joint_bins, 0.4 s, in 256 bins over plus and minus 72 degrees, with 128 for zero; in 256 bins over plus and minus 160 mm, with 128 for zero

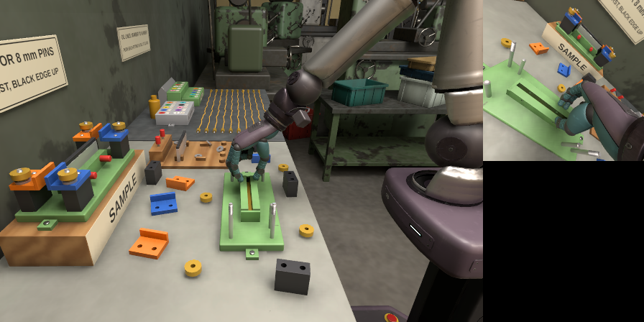R joints 48 15 29 125 53 11 -76, 468 -92 65, 3 0 -100, 100 7 3, 23, tips 15 28 124, 23 65 125, 6 65 125, -10 39 63, -22 39 57. Torso joints 624. Base. Camera 502 531 408, -3 -90 -44, -100 2 1

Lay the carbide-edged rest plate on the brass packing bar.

121 122 120 126 119 135 140 60 128 128 128 128 128 128 128 128 128 128 128 130 128 128 129 128 128 128 128
